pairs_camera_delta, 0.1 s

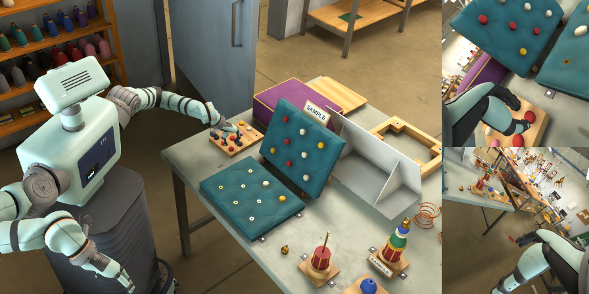R -263 335 1032, 1 73 68, 92 26 -30, 81, tips 13 -10 103, 18 89 104, 3 90 105. L 43 -19 1777, 1 74 67, -95 22 -23, 31, tips 13 -18 105, 18 -61 106, 4 -61 105. Base. Camera 1255, -1 -74 -68

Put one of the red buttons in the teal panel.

R: position x=+0 y=+0 z=+0 | L: position x=+0 y=+7 z=+6 rotation rx=+0.1 ry=+0.0 rz=+0.0 grip=+1 thumb thumb_x=+0 thumb_y=+0 thumb_z=+0 index index_x=+0 index_y=+0 index_z=+0 middle middle_x=+0 middle_y=+1 middle_z=+0 | base forward=+0 left=+0 turn_left=+0.0
